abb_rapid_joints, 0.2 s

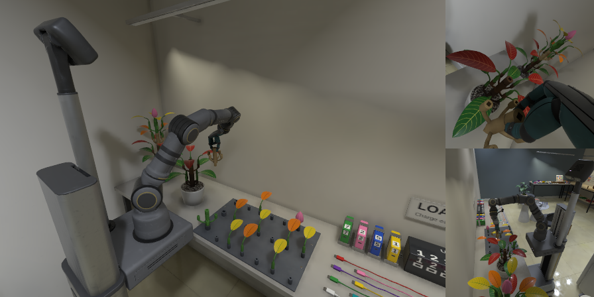R joints 36 29 43 74 17 83 -90, 493 52 345, 0 0 -100, -1 100 0, 8, tips 13 23 104, 14 51 105, 5 38 52. Torso joints 581. Base. Camera -283 -624 715, 74 59 -34, 62 -78 -2
MoveAbsJ [36.2,29.3,43.0,73.7,17.4,82.6,-89.6], vmax, fine, tool0;
g_MoveTo 8.4;
Set_thumb [12.9,23.2,104.2];
Set_index [14.3,50.7,105.2];
Set_middle [5.3,37.8,52.3];
Set_torso [581.4];
Set_base [0.0,0.0,0.0];

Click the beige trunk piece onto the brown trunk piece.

MoveAbsJ [31.8,22.8,46.0,75.9,20.3,81.3,-81.4], vmax, fine, tool0;
g_MoveTo 0.0;
Set_thumb [14.7,39.2,99.5];
Set_index [15.9,36.3,99.6];
Set_middle [5.3,37.8,52.2];
